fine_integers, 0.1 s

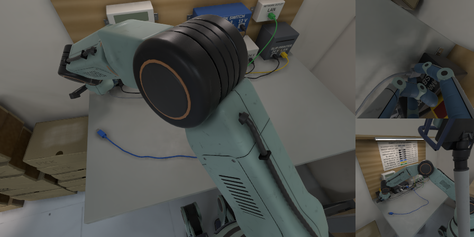R 587 331 886, 55 -3 -84, 83 -9 55, 22, tips 0 28 103, 14 0 145, -14 2 145. Base. Head -15 56. Camera 55 192 1371, 54 -14 -83, -26 -97 0
58733,33102,88576,19774,17968,5621,2175,0,2829,10255,1411,-24,14452,-1409,202,14512,0,0,0,-2594,9763

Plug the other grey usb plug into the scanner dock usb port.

59146,33096,88476,19774,17961,5633,712,0,2826,10253,-384,-49,13646,473,-39,13619,-3,-2,-4,-2593,9762
